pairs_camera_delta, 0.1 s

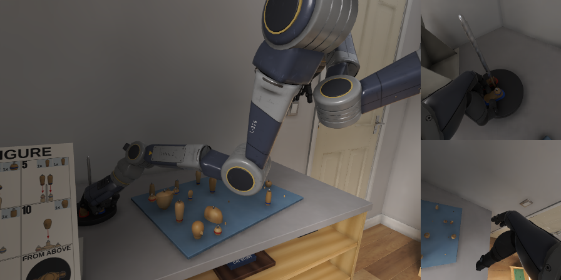R 323 -149 822, -4 97 22, -19 -22 96, 96, tips 15 -12 123, 21 106 124, 4 106 125, -13 107 122, -28 104 102. L -337 215 698, -20 85 48, 90 -3 43, 7, tips 18 -31 107, 18 -61 108, 7 -45 63, -11 -43 56, -22 -42 51. Base. Camera 394, 4 -97 -22

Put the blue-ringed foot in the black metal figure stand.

R: position x=-1 y=+0 z=+0 rotation rx=+0.0 ry=+0.0 rz=-0.1 | L: position x=+1 y=+4 z=+0 rotation rx=+0.0 ry=+0.2 rz=-0.7 grip=+2 thumb thumb_x=+0 thumb_y=+2 thumb_z=+0 index index_x=+0 index_y=-2 index_z=+0 middle middle_x=+0 middle_y=+0 middle_z=+0 ring ring_x=+0 ring_y=+0 ring_z=+0 little little_x=+0 little_y=+0 little_z=+1 | base forward=+0 left=+0 turn_left=+0.0
